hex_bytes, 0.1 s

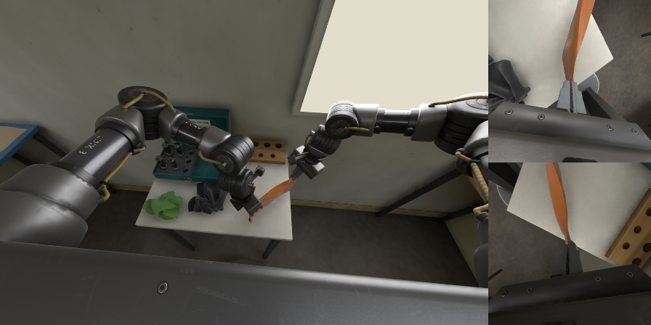R 197 601 355, -22 97 -4, -58 -10 81, 2. L 24 602 231, 22 98 3, 58 -10 -81, 2. Base. Head 5 55. Camera 741, 0 82 57, 100 0 0

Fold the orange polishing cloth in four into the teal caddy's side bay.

7E681980080380A78DFFF8158498128037FE78AFFF800800800800800
